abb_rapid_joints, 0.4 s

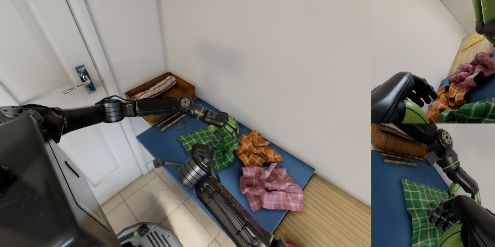R joints 61 37 -80 127 31 -69 56, 408 -14 95, 12 9 -99, 80 58 15, 43, tips 15 18 124, 21 75 125, 4 75 125, -13 76 122, -27 77 110. L joints 53 26 -61 70 115 -34 -68, 598 2 75, 26 -50 -82, -30 77 -56, 42, tips 15 -19 124, 21 -75 125, 4 -76 125, -13 -76 122, -27 -78 109. Torso joints 411. Base. Camera 162 -265 669, 44 54 -72, 75 -66 -4
T_ROB_R: MoveAbsJ [61.4,36.9,-80.3,127.5,30.5,-69.3,56.2], vmax, fine, tool0;
T_ROB_R: g_MoveTo 42.6;
T_ROB_R: Set_thumb [15.1,17.6,124.1];
T_ROB_R: Set_index [21.1,75.2,125.0];
T_ROB_R: Set_middle [3.9,75.1,125.1];
T_ROB_R: Set_ring [-12.7,75.7,121.7];
T_ROB_R: Set_little [-27.3,77.5,109.6];
T_ROB_L: MoveAbsJ [53.1,26.2,-60.9,69.7,115.0,-33.6,-68.1], vmax, fine, tool0;
T_ROB_L: g_MoveTo 42.0;
T_ROB_L: Set_thumb [14.9,-18.6,124.2];
T_ROB_L: Set_index [20.9,-75.5,125.5];
T_ROB_L: Set_middle [3.9,-75.6,125.5];
T_ROB_L: Set_ring [-12.6,-75.7,121.6];
T_ROB_L: Set_little [-27.5,-77.8,109.0];
Set_torso [411.4];
Set_base [0.0,0.0,0.0];

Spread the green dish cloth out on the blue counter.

T_ROB_R: g_MoveTo 42.4;
T_ROB_R: Set_thumb [15.3,17.1,124.0];
T_ROB_R: Set_middle [4.0,75.1,125.1];
T_ROB_R: Set_ring [-12.6,75.8,121.7];
T_ROB_R: Set_little [-27.2,77.7,109.6];
T_ROB_L: MoveAbsJ [64.6,34.5,-75.1,79.7,100.4,-29.0,-36.2], vmax, fine, tool0;
T_ROB_L: g_MoveTo 42.2;
T_ROB_L: Set_thumb [15.0,-18.3,124.2];
T_ROB_L: Set_index [20.8,-75.6,125.4];
T_ROB_L: Set_middle [3.9,-75.6,125.4];
T_ROB_L: Set_ring [-12.5,-75.7,121.6];
T_ROB_L: Set_little [-27.5,-78.0,109.0];
